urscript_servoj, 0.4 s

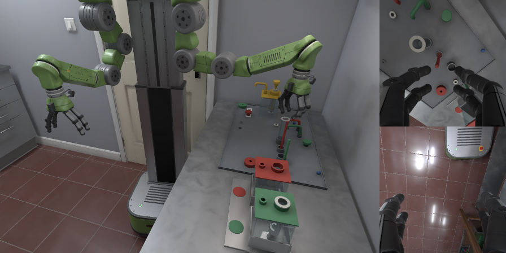R joints 13 -40 73 85 105 164 2, 372 -264 973, 0 0 -100, 0 100 0, 126, tips 18 -74 147, 18 74 147, -18 74 147, -18 -74 147. L joints 75 -4 79 38 119 149 -101, 198 642 1020, 0 0 -100, 82 57 0, 39, tips 19 27 147, 18 -28 146, -18 -28 147, -18 28 146. Torso joints 776. Base. Camera 1075 359 1454, -84 -14 -52, -15 99 -1
servoj([0.2336, -0.7001, 1.2723, 1.4903, 1.8401, 2.8684, 0.0351]) # right
rq_move(0) # right
set_thumb([0.018, -0.074, 0.147]) # right
set_index([0.018, 0.074, 0.147]) # right
set_middle([-0.018, 0.074, 0.147]) # right
set_ring([-0.018, -0.074, 0.147]) # right
servoj([1.3128, -0.0614, 1.3732, 0.6642, 2.0805, 2.5950, -1.7621]) # left
rq_move(176) # left
set_thumb([0.019, 0.027, 0.147]) # left
set_index([0.018, -0.028, 0.146]) # left
set_middle([-0.018, -0.028, 0.147]) # left
set_ring([-0.018, 0.028, 0.146]) # left
set_torso([0.776])
set_base([0.000, 0.000, 0.0000])

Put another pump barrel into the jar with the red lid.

servoj([0.2300, -0.6880, 1.2690, 1.4791, 1.8388, 2.8684, 0.0382]) # right
servoj([1.3063, -0.0554, 1.3659, 0.6638, 2.0808, 2.5932, -1.7548]) # left
set_thumb([0.018, 0.028, 0.147]) # left
set_index([0.018, -0.028, 0.147]) # left
set_ring([-0.018, 0.028, 0.147]) # left
set_base([-0.016, -0.008, 0.1137])
